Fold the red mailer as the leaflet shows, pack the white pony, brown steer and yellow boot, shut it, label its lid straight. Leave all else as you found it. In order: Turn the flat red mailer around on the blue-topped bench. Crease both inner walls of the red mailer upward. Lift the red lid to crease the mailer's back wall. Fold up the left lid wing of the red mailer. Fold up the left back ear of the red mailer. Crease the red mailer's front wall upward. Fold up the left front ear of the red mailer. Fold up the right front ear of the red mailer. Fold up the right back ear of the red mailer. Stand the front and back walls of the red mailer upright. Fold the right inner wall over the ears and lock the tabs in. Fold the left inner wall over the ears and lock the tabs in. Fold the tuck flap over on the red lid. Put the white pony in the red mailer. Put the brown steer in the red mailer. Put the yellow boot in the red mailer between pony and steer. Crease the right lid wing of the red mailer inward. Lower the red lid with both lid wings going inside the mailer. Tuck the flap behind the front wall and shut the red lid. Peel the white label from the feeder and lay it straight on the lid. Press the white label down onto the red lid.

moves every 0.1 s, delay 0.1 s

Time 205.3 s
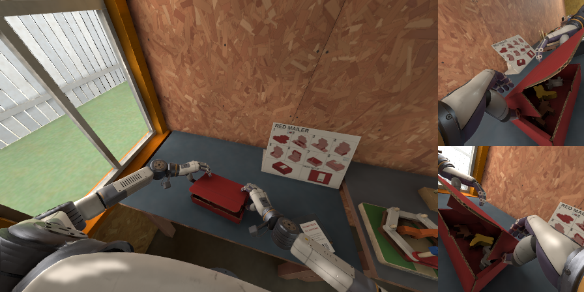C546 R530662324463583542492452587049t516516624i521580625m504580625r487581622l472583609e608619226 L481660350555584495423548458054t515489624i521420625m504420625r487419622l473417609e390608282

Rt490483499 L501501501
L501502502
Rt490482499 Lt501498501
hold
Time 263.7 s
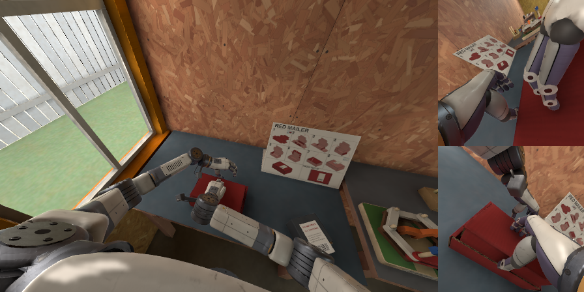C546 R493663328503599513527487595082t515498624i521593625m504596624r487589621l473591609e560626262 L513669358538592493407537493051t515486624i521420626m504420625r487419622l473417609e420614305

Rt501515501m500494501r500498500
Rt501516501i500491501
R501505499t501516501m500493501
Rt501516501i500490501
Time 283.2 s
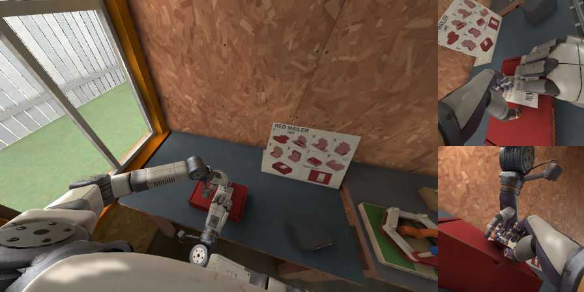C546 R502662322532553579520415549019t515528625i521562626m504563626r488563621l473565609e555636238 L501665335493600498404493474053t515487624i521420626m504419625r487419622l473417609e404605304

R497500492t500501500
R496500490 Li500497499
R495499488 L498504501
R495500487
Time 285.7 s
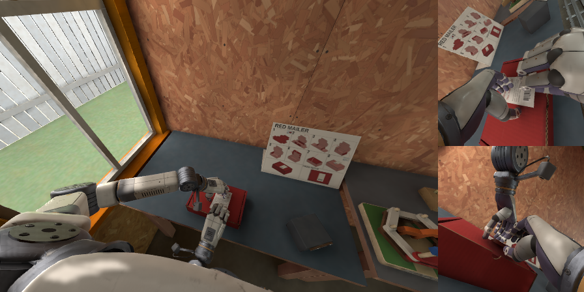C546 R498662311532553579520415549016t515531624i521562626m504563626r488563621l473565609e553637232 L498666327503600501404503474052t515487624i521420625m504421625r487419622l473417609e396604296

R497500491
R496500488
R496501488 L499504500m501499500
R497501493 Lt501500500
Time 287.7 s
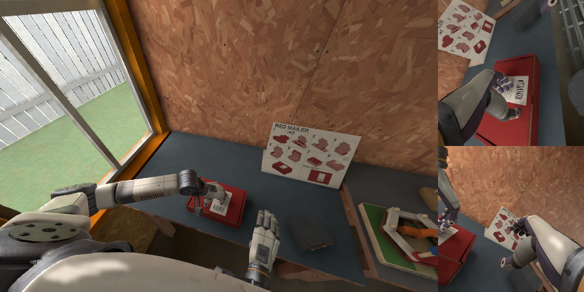C546 R538642290527570567526428565073t515503624i521591626m504591626r488592622l472592608e597626213 L495665320492600498404492474052t515487624i521420625m504420625r487419622l473417609e396604296

L494484486
L490493474
L492505476
L497511489
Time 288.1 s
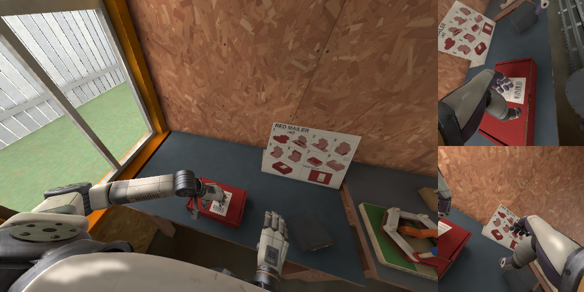C546 R541641288527571566527429565073t515503624i521591626m504591626r488592622l472592608e600624212 L493660316492600498404491474052t515487624i521420625m504420626r487419622l473417609e393602294

R500501500 L500514499
L501513501
L500509501
L500502499
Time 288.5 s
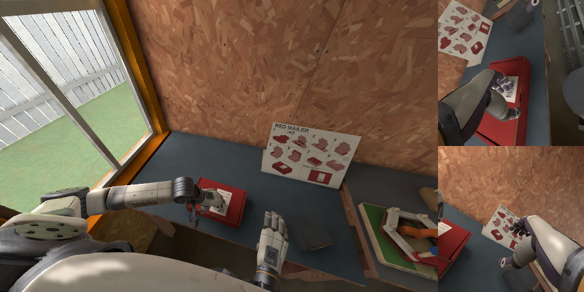C546 R541642289527570566527429565073t515503624i521591626m504591626r488592622l472592608e600624212 L492665312491600498404491474052t515487624i521420625m504420626r487419622l473417609e392604292

L499491499
L498480501
L492468509
L484463517
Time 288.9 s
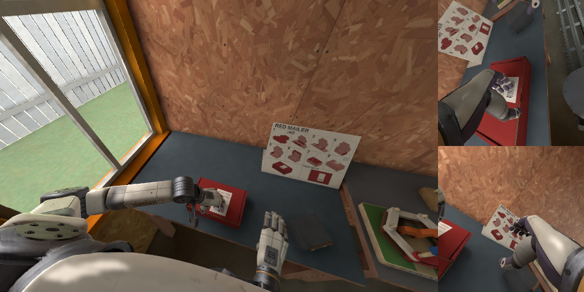C546 R541642289527570566527429565073t515503624i521591626m504591626r488592622l472592608e600624212 L492662312492600498404491474052t515487624i521420625m504420626r487419622l473417609e392603293

L476468524
L470476529
L466483533
L465486535
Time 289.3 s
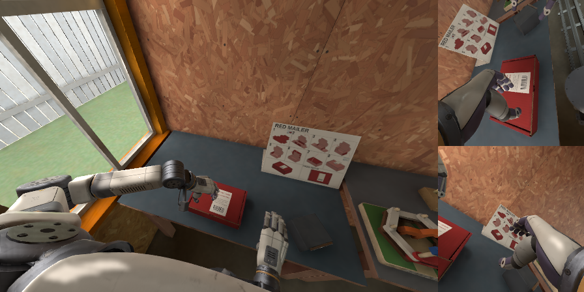C546 R541642289527570566527429565073t515503624i521591626m504591626r488592622l472592608e600624212 L484650320492600498404491474052t515487624i521420625m504420626r487419622l473417609e385592295

L465487534
L464487535
L464488534
L467489533
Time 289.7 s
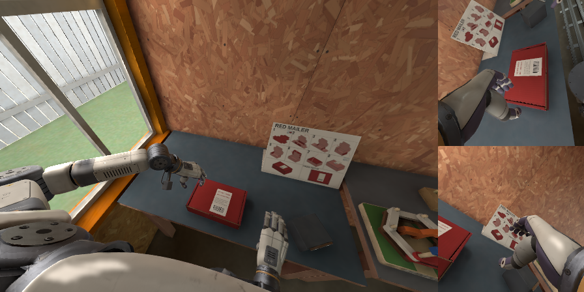C546 R541642289527570566527429565073t515503624i521591626m504591626r488592622l472592608e600624212 L470644334492600498404491474052t515487624i521420625m504420626r487419622l473417609e378580294

L479492521
L491496509
hold
hold
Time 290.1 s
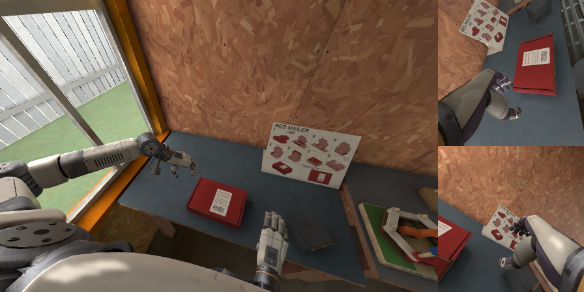C546 R541642289527570566527429565073t515503624i521591626m504591626r488592622l472592608e600624212 L461641343492600498404492474052t515487624i521420625m504420626r487419622l473417609e376576293

hold
hold
L500501500
hold
L501501499
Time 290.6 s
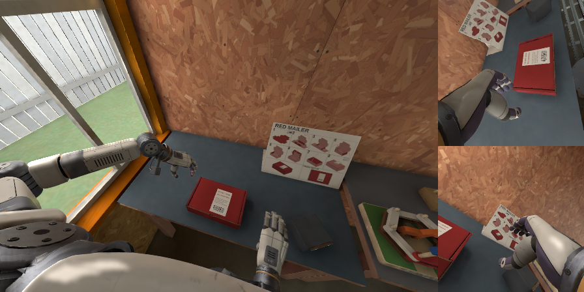C546 R541642289527570566527429565073t515503624i521591626m504591626r488592622l472592608e600624212 L461641343492600498404491474052t515487624i521420625m504420626r487419622l473417609e376576293

hold
hold
hold
hold
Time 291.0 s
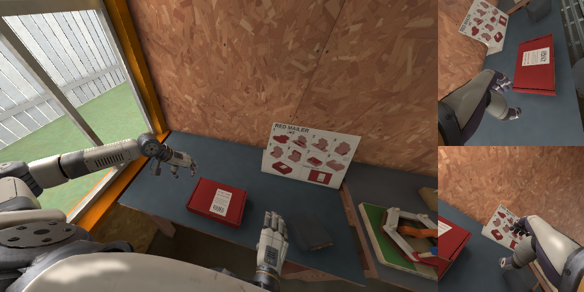C546 R541642289527570566527429565073t515503624i521591626m504591626r488592622l472592608e600624212 L461641343492600498404491474052t515487624i521420625m504420626r487419622l473417609e376576293

hold
hold
hold
hold
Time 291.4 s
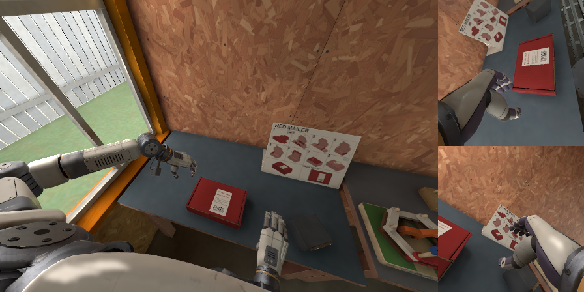C546 R541642289527570566527429565073t515503624i521591626m504591626r488592622l472592608e600624212 L461641343492600498404491474052t515487624i521420625m504420626r487419622l473417609e376576293

hold
hold
hold
hold
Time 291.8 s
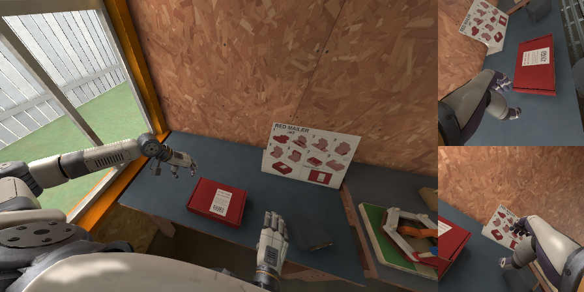C546 R541642289527570566527429565073t515503624i521591626m504591626r488592622l472592608e600624212 L461641343492600498404491474052t515487624i521420625m504420626r487419622l473417609e376576293

done
